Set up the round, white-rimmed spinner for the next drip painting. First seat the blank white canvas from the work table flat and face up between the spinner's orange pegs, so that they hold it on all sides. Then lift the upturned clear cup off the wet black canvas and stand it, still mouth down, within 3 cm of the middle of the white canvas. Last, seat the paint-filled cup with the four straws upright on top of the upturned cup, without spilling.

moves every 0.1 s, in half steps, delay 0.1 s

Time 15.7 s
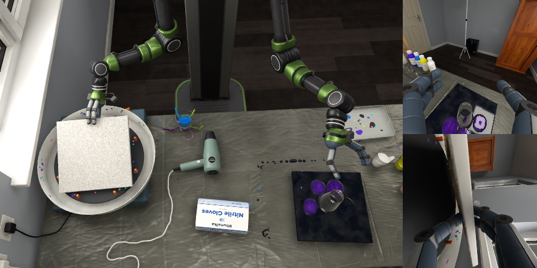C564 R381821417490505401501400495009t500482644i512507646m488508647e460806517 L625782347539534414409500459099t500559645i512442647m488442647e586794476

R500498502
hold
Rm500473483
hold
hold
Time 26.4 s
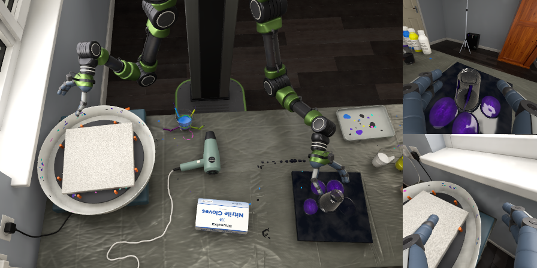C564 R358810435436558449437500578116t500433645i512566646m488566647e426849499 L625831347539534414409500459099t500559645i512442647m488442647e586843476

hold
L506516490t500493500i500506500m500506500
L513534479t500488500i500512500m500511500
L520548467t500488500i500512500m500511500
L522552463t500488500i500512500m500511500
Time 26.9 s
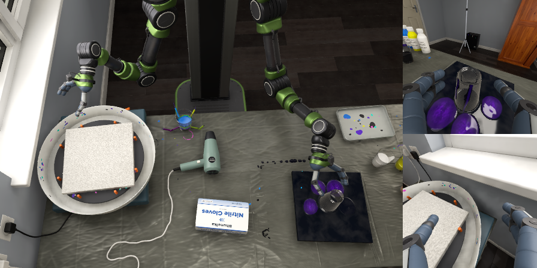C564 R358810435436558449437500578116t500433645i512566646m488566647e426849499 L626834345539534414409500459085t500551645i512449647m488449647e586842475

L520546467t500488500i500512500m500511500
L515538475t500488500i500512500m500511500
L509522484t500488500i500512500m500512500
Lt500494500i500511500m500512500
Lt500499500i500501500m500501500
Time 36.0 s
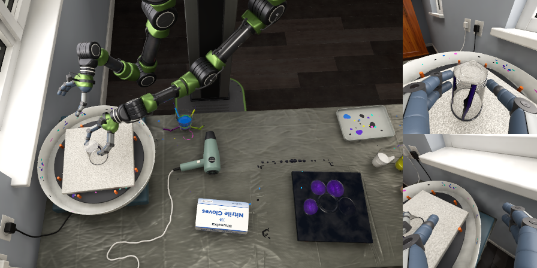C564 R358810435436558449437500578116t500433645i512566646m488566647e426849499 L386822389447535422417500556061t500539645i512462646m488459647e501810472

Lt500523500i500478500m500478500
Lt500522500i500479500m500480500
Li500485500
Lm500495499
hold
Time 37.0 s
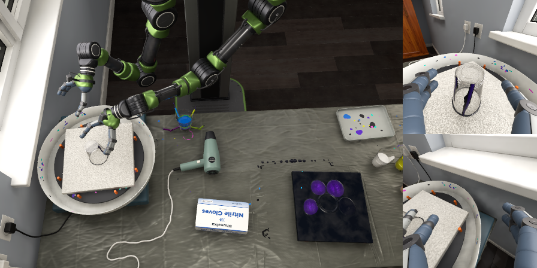C564 R358810435436558449437500578116t500433645i512566646m488566647e426849499 L388817392447535423417500556116t500567646i512434647m488434646e502814474

L584486544502486500500
L612516542506478498500
L634528541508470498500
L648528545510466499500
L656522550510462497500
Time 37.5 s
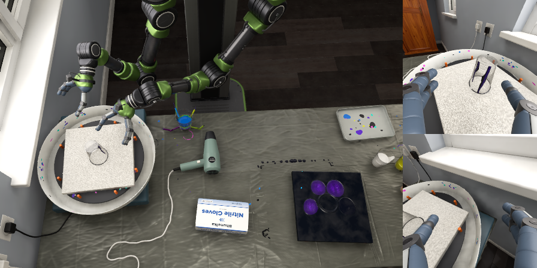C564 R358810435436558449437500578116t500433645i512566646m488566647e426849499 L408817401457538418411499546116t500567646i512434647m488434646e512829482

L655518558510458497500
L653516566510456495500
L646518575510454497500
L640522585508454496500
L633528595506454496500
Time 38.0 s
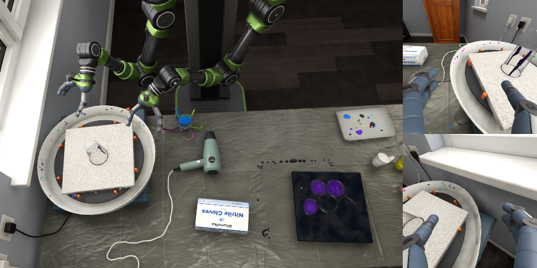C564 R358810435436558449437500578116t500433645i512566646m488566647e426849499 L439821413482545412402499519116t500567646i512434647m488434646e527843494

L627532604504454496500
L621534610500456496500
L614532614496460498500
L603536605492464498500
L589542595492470500500
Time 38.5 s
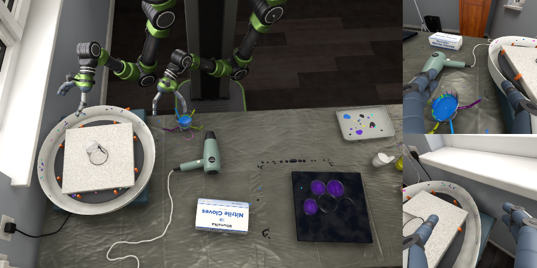C564 R358810435436558449437500578116t500433645i512566646m488566647e426849499 L464828434509546412400500490116t500567646i512434647m488434646e541851508

L565550569492478500500
L538554544
L519544521
L508528508498496498500
L504514504500498498500
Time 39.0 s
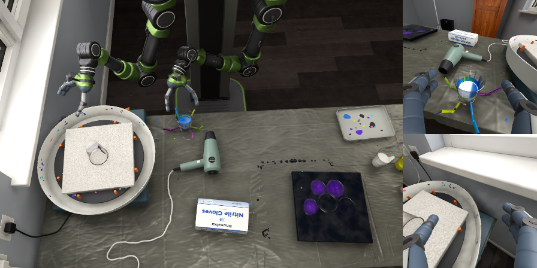C564 R358810435436558449437500578116t500433645i512566646m488566647e426849499 L475837445519542411402499479116t500567646i512434647m488434646e555855516

hold
hold
hold
L503514488t500495500i500504500m500506500
L505530476t500488500i500511500m500513500
L508546464i500511500
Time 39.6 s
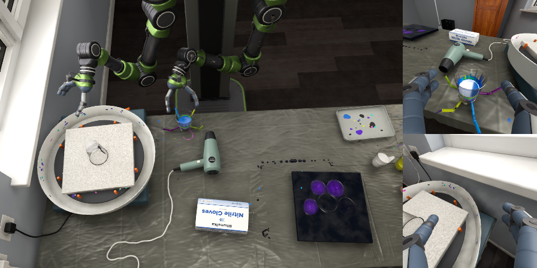C564 R358810435436558449437500578116t500433645i512566646m488566647e426849499 L475839444520542412402500478111t500565646i512436647m488437646e555855516

L510552460t500489500i500511500m500512500
L510548464t500489500i500511500m500512500
L507538472t500489500i500511500m500513500
L505522484t500489500i500511500m500512500
Lt500489500i500511500m500505500
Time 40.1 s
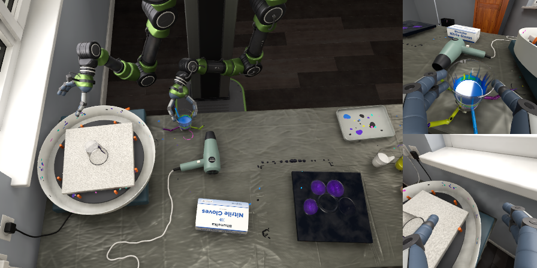C564 R358810435436558449437500578116t500433645i512566646m488566647e426849499 L476849437520542412403501478075t500547646i512453647m488457646e559855516

Lt500495500i500510500m500505500
Lt500499500i500500499m500501500
Lt500496500i500502500m500504500
Lt500493499i500504499m500505499
L502500500i500505500m500505500
Lt500493499i500506500m500506500
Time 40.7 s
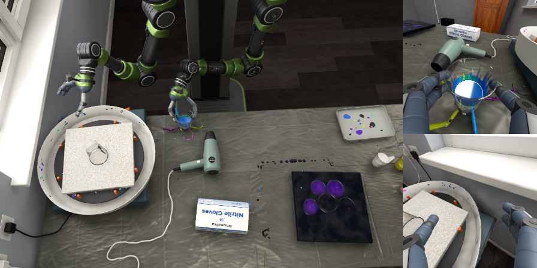C564 R358810435436558449437500578116t500433645i512566646m488566647e426849499 L476849437520542412402500478066t500542646i512458646m488461646e559855516

hold
hold
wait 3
L502486502
L500470500500502500500
L498446500
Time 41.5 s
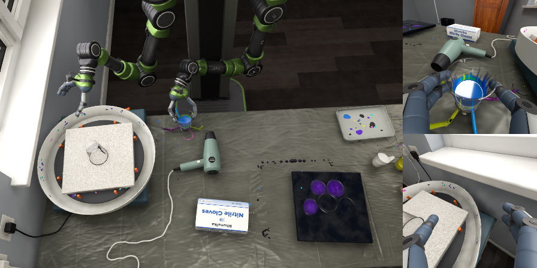C564 R358810435436558449437500578116t500433645i512566646m488566647e426849499 L476849436520542412402501478064t500541645i512458647m488461647e559855516

L498426500500504502500
L498408500500504502500
L498398500
L496392500498504500500
L494392498498504500500
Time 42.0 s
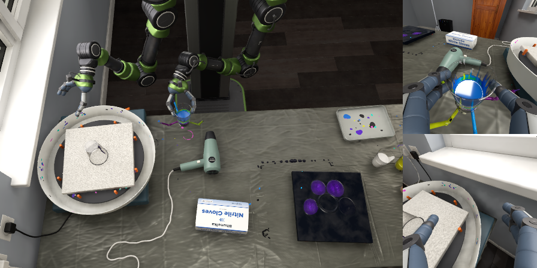C564 R358810435436558449437500578116t500433645i512566646m488566647e426849499 L475833436518543411402500480064t500541645i512458647m488461647e554854514

L488392495498506500500
L480394491500508500500
L467400484500510500500
L453406476500512500500
L434418465500514500500
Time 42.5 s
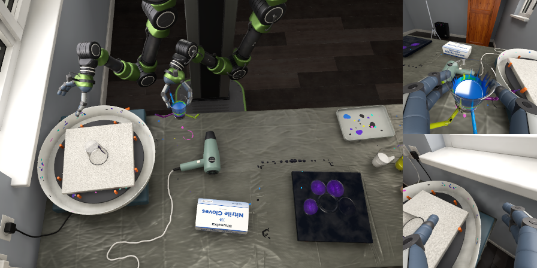C564 R358810435436558449437500578116t500433645i512566646m488566647e426849499 L471812434513542410401500485064t500541645i512458647m488461647e539851508

L418428456500516500500
L406438449500518500500
L399446447500520502500
L397450445498520502500
L395454445498522502500
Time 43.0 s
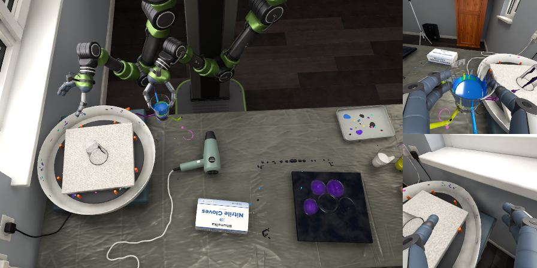C564 R358810435436558449437500578116t500433645i512566646m488566647e426849499 L453799424503543410400500497064t500541645i512458647m488461647e522842499

L395456445500522500500
L395458445500522500500
L393460443500522502500
L391466442500522502500
L391472442500522502500
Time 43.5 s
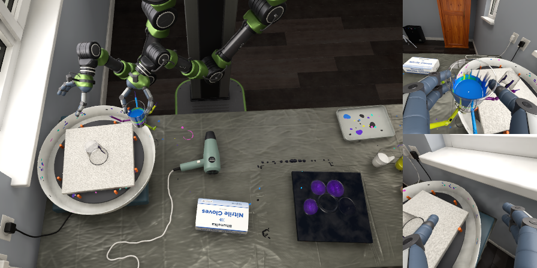C564 R358810435436558449437500578116t500433645i512566646m488566647e426849499 L431790412490542410401500511064t500541645i512458647m488461647e509830489

L391476442500524502500
L389484442498524500500
L391488440500526500500
L393494443500524502500
L399496447500524502500
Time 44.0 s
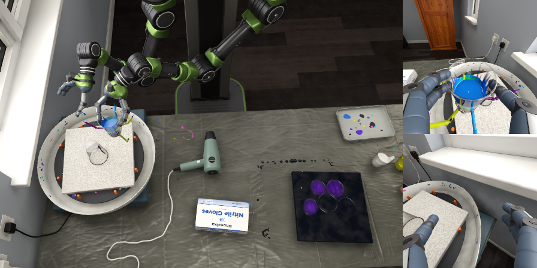C564 R358810435436558449437500578116t500433645i512566646m488566647e426849499 L407787400476543413404501526064t500541645i512458647m488461647e499815480

L410500451500522502500
L422502458500518502500
L436510467500514502500
L449520475500510502500
L465530484500508500500
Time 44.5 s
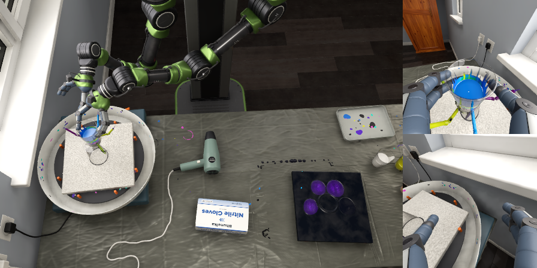C564 R358810435436558449437500578116t500433645i512566646m488566647e426849499 L390787390465543416408500538064t500541645i512458647m488461647e493799473

L478532491
L488522495
hold
hold
hold
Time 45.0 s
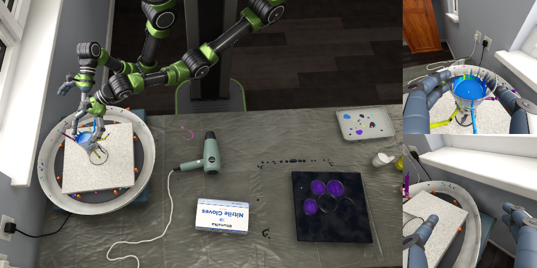C564 R358810435436558449437500578116t500433645i512566646m488566647e426849499 L385792388463543417409500541064t500541645i512458647m488461647e492795471

hold
hold
L504500504
L506502504
L506504504
L506506504
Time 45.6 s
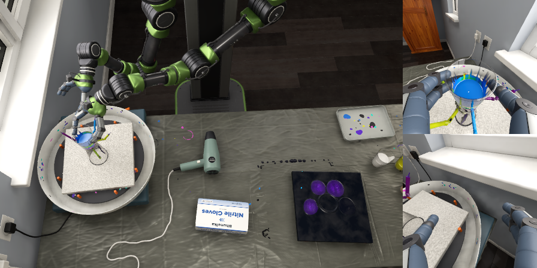C564 R358810435436558449437500578116t500433645i512566646m488566647e426849499 L385793388463543417409500541064t500541645i512458647m488461647e492795471

L504506504
L504508504
L502506504
L502506502
L502506502
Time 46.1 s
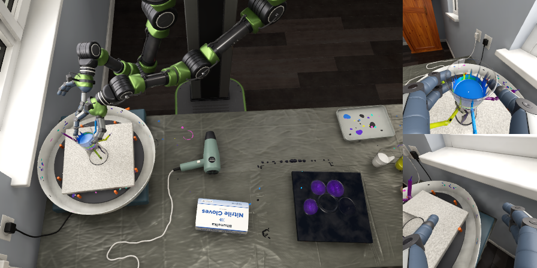C564 R358810435436558449437500578116t500433645i512566646m488566647e426849499 L386795388463543417409500541064t500541645i512458647m488461647e493797472

L504496502
hold
hold
hold
hold
hold
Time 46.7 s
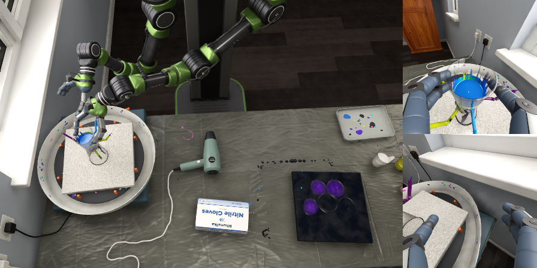C564 R358810435436558449437500578116t500433645i512566646m488566647e426849499 L386795388463543417409500541064t500541645i512458647m488461647e493797472

Lt500496500i500503500m500504499
L502498502t500499500i500501500m500501500
Lt500501500i500499500m500499500
Lt500502500i500498500m500498500
Lt500503500i500496500m500496500
Lt500504500i500495500m500494500
Lt500512500i500488500m500486500
Lt500517500i500483500m500482500
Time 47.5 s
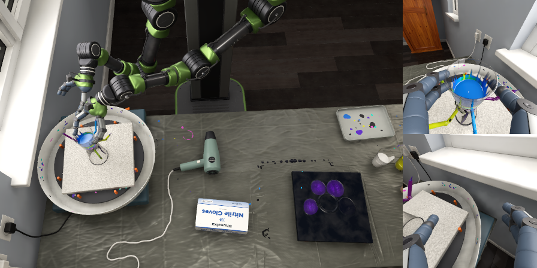C564 R358810435436558449437500578116t500433645i512566646m488566647e426849499 L386795388463543417409500541071t500545645i512455647m488458647e493797471

Li500487500
hold
hold
hold
L504496506m500499500
L511486521
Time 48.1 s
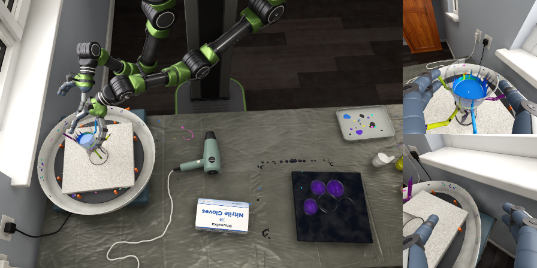C564 R358810435436558449437500578116t500433645i512566646m488566647e426849499 L386795388463543417409500541105t500562645i512440647m488440647e493797471

L518476537
L525466553
L531460564
L534452574
L536444580
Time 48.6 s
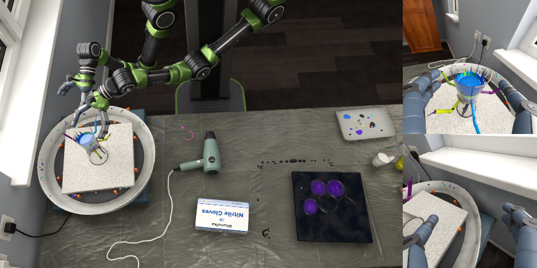C564 R358810435436558449437500578116t500433645i512566646m488566647e426849499 L389791395463543418409500541105t500562645i512439647m488439647e494802475

L538440584
L538438584
L534446574
L527456557
L518472535
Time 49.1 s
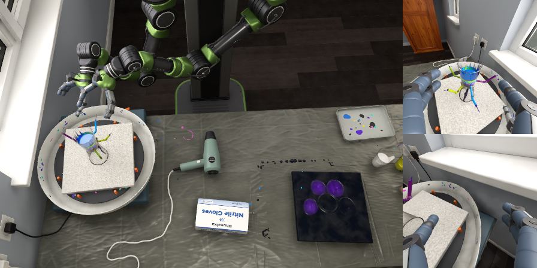C564 R358810435436558449437500578116t500433645i512566646m488566647e426849499 L396779411463543418409500541105t500562645i512439647m488439647e494808481

hold
hold
hold
hold
hold
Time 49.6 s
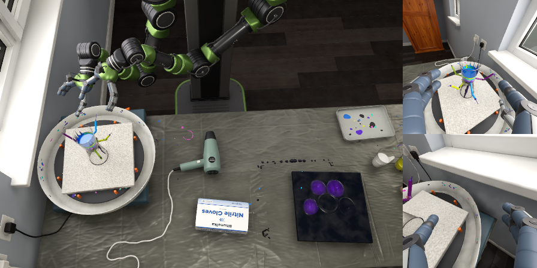C564 R358810435436558449437500578116t500433645i512566646m488566647e426849499 L398776415463543417409500541105t500562645i512439647m488439647e493809483

hold
hold
hold
hold
hold
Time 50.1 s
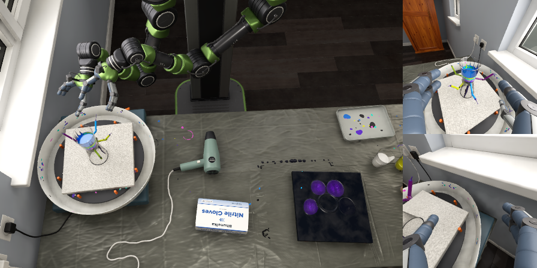C564 R358810435436558449437500578116t500433645i512566646m488566647e426849499 L398776415463543417409500541105t500562645i512439647m488439647e493809483

done
